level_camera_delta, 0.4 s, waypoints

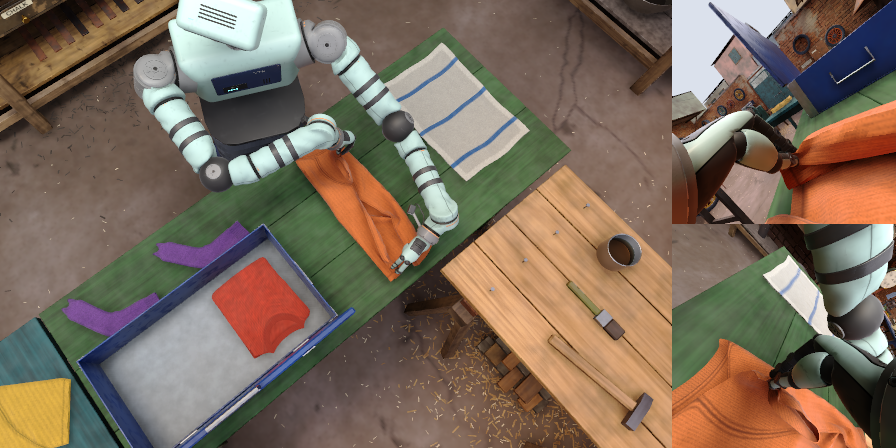R 41 1381 678, -12 99 -9, 87 15 46, 0, tips 13 33 106, 20 41 105, 5 42 106. L 197 1423 336, -43 84 -34, 41 51 76, 0, tips 12 -31 105, 18 -42 105, 3 -42 105. Base. Camera 1470, 2 95 31, 100 -2 0

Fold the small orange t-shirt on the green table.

R509538507499500501500t503527489i496486494m500491496 L504512501493503505500t503477490i498515493m501507497
